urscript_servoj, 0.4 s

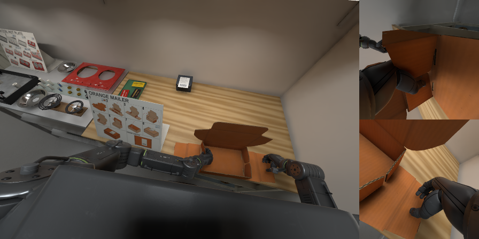R joints -31 34 19 109 39 -60 -1, 311 -422 905, -20 1 -98, 98 -5 -20, 33, tips 12 16 104, 18 62 105, 3 62 105, -10 62 102, -23 64 92. L joints 29 16 -97 98 -23 -49 -2, 337 -101 887, 78 2 -62, 11 98 17, 0, tips 15 -34 103, 17 -44 106, 3 -39 103, -10 -35 100, -23 -40 92. Torso joints 910. Base. Head 8 58. Camera 118 10 1566, 53 8 -85, 14 -99 0
servoj([-0.5432, 0.5979, 0.3380, 1.9036, 0.6873, -1.0516, -0.0261]) # right
rq_move(150) # right
set_thumb([0.012, 0.016, 0.104]) # right
set_index([0.018, 0.062, 0.105]) # right
set_middle([0.003, 0.062, 0.105]) # right
set_ring([-0.010, 0.062, 0.102]) # right
set_little([-0.023, 0.064, 0.092]) # right
servoj([0.5108, 0.2861, -1.6979, 1.7035, -0.3995, -0.8500, -0.0392]) # left
rq_move(255) # left
set_thumb([0.015, -0.034, 0.103]) # left
set_index([0.017, -0.044, 0.106]) # left
set_middle([0.003, -0.039, 0.103]) # left
set_ring([-0.010, -0.035, 0.100]) # left
set_little([-0.023, -0.040, 0.092]) # left
set_torso([0.910])
set_base([0.000, 0.000, 0.0000])
set_head([0.1433, 1.0107])

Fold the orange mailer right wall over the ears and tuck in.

servoj([-0.3339, 0.6531, 0.2162, 1.7330, 0.7350, -1.0631, -0.1105]) # right
set_thumb([0.013, 0.017, 0.104]) # right
servoj([0.5050, 0.2835, -1.7014, 1.6787, -0.4165, -0.8293, -0.0299]) # left
rq_move(253) # left
set_thumb([0.020, -0.072, 0.075]) # left
set_index([0.015, -0.017, 0.089]) # left
set_middle([0.004, -0.032, 0.098]) # left
set_ring([-0.009, -0.032, 0.098]) # left
set_base([0.000, 0.000, -0.0001])
